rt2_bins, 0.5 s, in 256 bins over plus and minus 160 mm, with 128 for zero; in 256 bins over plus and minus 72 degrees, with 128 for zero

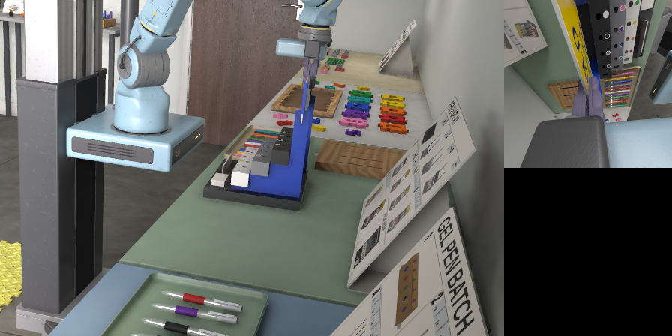R 530 -236 255, 0 -1 -100, -100 -5 0, 2. Base. Camera 667 -1573 494, -17 93 -31, 97 21 9

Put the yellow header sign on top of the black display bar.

0 128 128 124 128 128 128 196 128 128 128
